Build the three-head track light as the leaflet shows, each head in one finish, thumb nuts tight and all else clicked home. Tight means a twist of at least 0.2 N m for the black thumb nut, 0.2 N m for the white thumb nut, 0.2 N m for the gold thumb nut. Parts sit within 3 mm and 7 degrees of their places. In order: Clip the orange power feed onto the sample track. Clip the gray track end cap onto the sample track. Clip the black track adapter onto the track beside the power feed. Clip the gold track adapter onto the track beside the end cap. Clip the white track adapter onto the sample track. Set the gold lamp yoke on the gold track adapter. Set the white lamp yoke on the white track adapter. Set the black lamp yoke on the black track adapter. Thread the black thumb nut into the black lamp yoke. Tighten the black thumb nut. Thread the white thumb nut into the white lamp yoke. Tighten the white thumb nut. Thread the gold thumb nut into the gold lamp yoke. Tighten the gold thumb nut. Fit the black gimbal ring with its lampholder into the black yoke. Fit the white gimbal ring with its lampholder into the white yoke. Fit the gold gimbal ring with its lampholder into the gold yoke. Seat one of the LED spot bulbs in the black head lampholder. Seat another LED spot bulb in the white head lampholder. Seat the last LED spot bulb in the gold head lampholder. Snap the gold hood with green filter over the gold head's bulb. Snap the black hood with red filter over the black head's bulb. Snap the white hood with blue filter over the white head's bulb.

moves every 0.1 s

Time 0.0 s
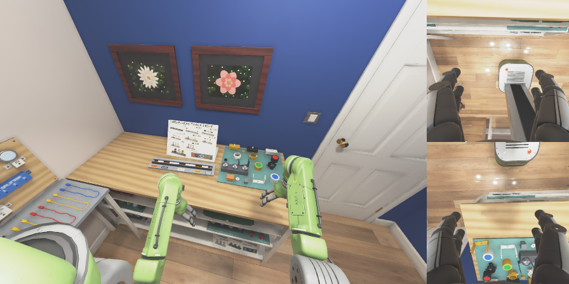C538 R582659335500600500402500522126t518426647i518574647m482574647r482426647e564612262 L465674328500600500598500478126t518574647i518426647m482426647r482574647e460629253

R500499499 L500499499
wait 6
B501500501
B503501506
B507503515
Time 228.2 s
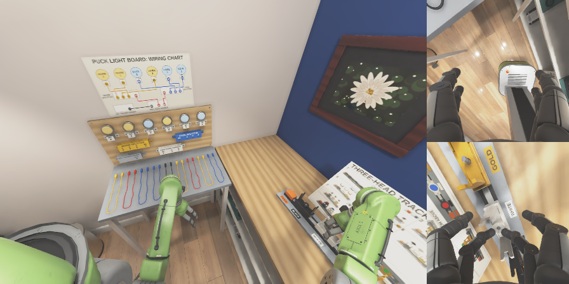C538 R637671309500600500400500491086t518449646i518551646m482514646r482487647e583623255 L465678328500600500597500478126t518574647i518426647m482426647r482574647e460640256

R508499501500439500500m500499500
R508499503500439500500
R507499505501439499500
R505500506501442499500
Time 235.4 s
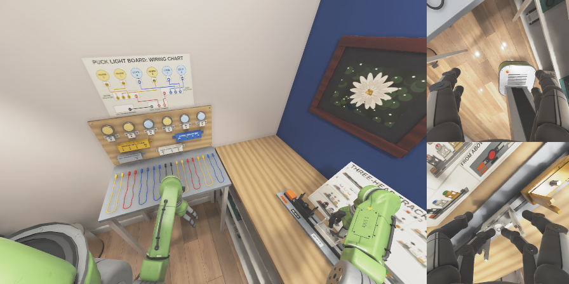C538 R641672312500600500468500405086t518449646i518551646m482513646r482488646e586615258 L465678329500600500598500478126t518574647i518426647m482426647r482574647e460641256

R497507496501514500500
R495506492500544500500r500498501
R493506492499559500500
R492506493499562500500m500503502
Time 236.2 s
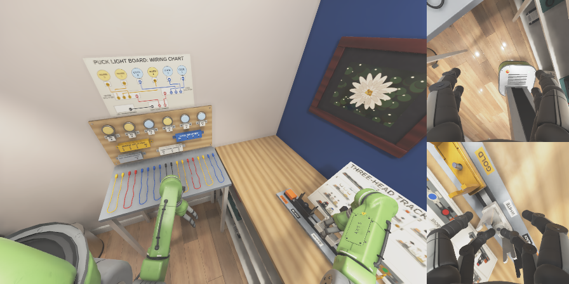C538 R636672310501600501403501525086t518449646i518551646m482511647r482487647e583623256 L466678329500600500597500478126t518574647i518426647m482426647r482574647e461641257

R492502502499544501500
R495497501499525501500
R497497500499511500500m500502499r500501499
R499498499500504500500m500501498
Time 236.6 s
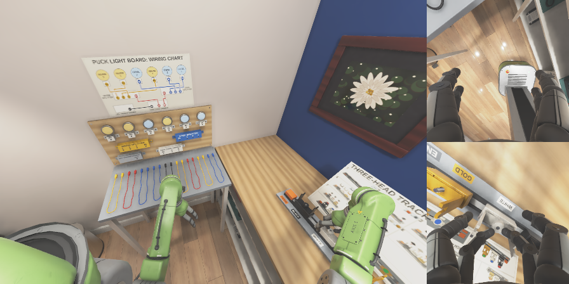C538 R634672309501600499416501554086t518449646i518551646m482514647r482487647e581625255 L465678328500600500597500478126t518574647i518426647m482426647r482574647e460640256

Rm500499498
hold
hold
hold
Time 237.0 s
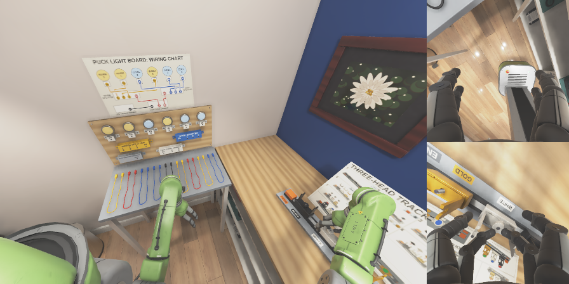C538 R634671309501600500416501555086t518449646i518551646m482513646r482488646e582625255 L466678329500600500597500478126t518574647i518426647m482426647r482574647e460641256

R503500498500476500500
R506500497500451500500
R508499497500440500500
R508499499500439500500
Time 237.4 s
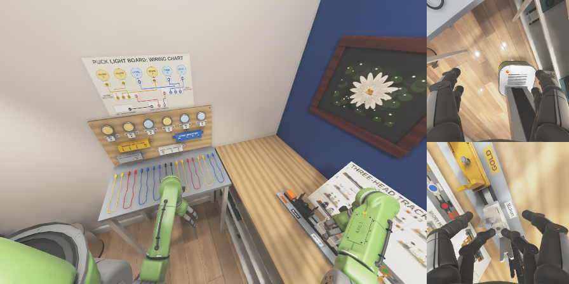C538 R637672309500600500400500491086t518449646i518551646m482513646r482488646e583622255 L465678329500600500597500478126t518574647i518426647m482426647r482574647e460641256

R508499501500439499500
R508499504501439499500
R507499505500439500500
R505500506500442500500
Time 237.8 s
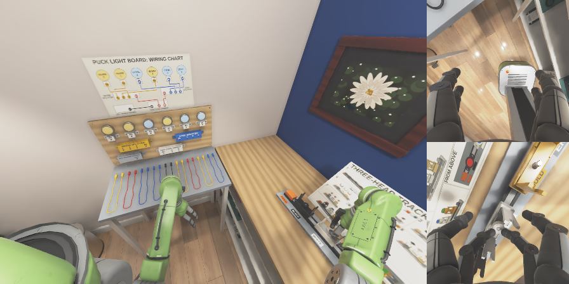C538 R641672311500600500444500417086t518449646i518551646m482513646r482488646e585618257 L465678329500600500597500478126t518574647i518426647m482426647r482574647e460641256

R502504505501458500500
R500507502501480499500
R498506496500515499500m500499501r500499501
R495506492500544500500m500499502r500497502
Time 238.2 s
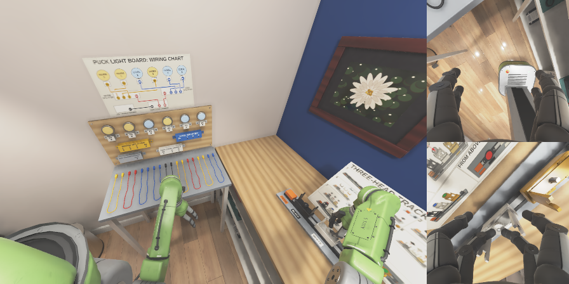C538 R641672312501600501452501412086t518449646i518551646m482513646r482488646e586617258 L466678329500600500597500478126t518574647i518426647m482426647r482574647e461641256

R493506492500559500500r500497502
R492507493499562501500m500499502r500496502
R490507495499563501500m500500503
R490507497499563501500r500496502
